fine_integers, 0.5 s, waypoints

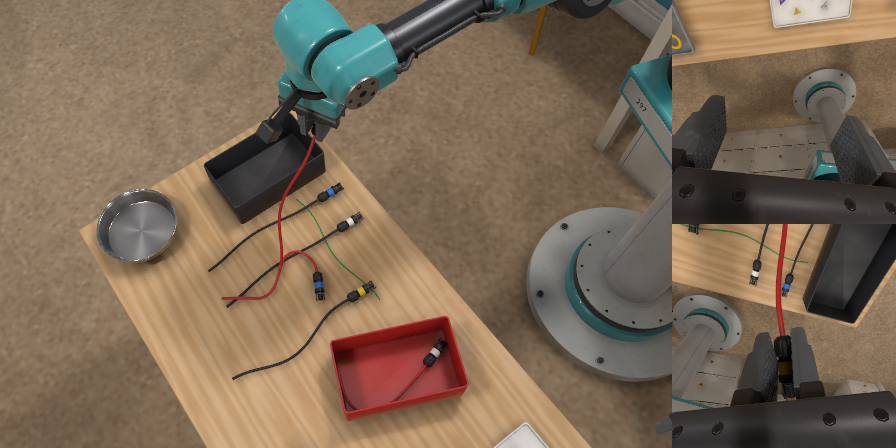R 829 -146 280, 5 -1 -100, 71 -71 4, 16. L 573 463 318, 0 0 -100, 0 -100 0, 94. Camera 943 425 1084, -10 -44 -89, -95 31 -5
82854,-14639,28004,28758,11890,619,1577,57282,46340,31803,31410,-4,4,9400

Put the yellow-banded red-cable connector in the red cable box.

82865,-14678,28236,28769,11894,620,49,57301,46360,31775,31410,-4,3,9400
